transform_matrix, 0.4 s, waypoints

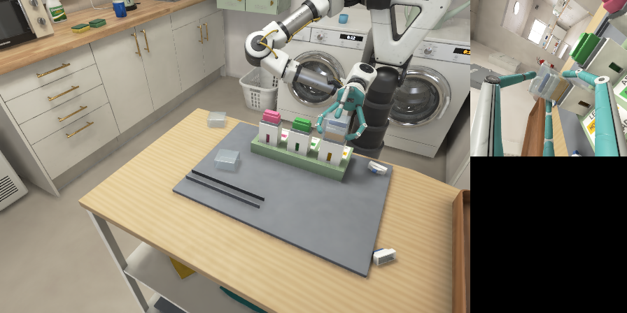R 549 -25 166, 99 8 -8, -8 3 -100, 65, tips 0 -37 199, 35 21 199, -34 20 199. Base. Camera 1221 122 601, -63 -45 -64, -56 83 -3
matrix: 0.073 -0.080 0.994 0.549 -0.997 0.033 0.075 -0.025 -0.039 -0.996 -0.077 0.166; gripper: 0.065; thumb: 0.000 -0.037 0.199; index: 0.035 0.021 0.199; middle: -0.034 0.020 0.199
base: 0.000 0.000 0.000

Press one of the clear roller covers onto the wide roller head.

matrix: 0.073 -0.068 0.995 0.545 -0.997 0.027 0.075 -0.022 -0.032 -0.997 -0.066 0.162; gripper: 0.050; thumb: 0.000 -0.021 0.196; index: 0.004 0.007 0.191; middle: -0.003 0.007 0.191
